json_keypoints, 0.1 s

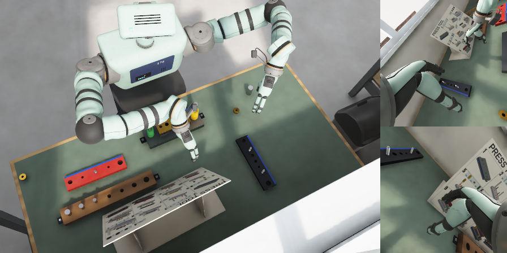R 483 3 96, 0 3 -100, 100 1 0, 69, tips 13 -1 105, 20 80 106, 5 81 105. L 462 279 238, -3 -9 -100, -79 61 -3, 81, tips 13 8 104, 20 -86 105, 5 -88 106. Base. Camera 885 -245 1229, -39 23 -89, 44 90 4
{"right": {"points": [483.3, -0.9, 216.3, 438.2, 2.3, 96.5, 527.2, 2.9, 96.1], "thumb": [12.9, -1.2, 104.6], "index": [19.8, 80.1, 105.6], "middle": [5.0, 80.6, 105.4]}, "left": {"points": [466.1, 289.7, 357.5, 422.5, 310.3, 236.6, 501.9, 248.5, 239.4], "thumb": [12.9, 8.3, 103.9], "index": [19.9, -85.8, 105.3], "middle": [5.4, -88.1, 105.6]}, "base": [0.0, 0.0, 0.000]}

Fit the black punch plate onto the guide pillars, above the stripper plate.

{"right": {"points": [483.4, -0.8, 216.3, 438.3, 2.4, 96.5, 527.2, 3.0, 96.1], "thumb": [12.9, -1.9, 104.6], "index": [19.8, 80.7, 105.5], "middle": [5.0, 80.8, 105.4]}, "left": {"points": [486.9, 283.3, 339.9, 449.0, 307.4, 219.1, 516.2, 241.7, 221.4], "thumb": [12.8, 3.9, 105.0], "index": [20.0, -81.8, 105.3], "middle": [5.5, -84.6, 105.7]}, "base": [-0.1, 0.0, 0.000]}
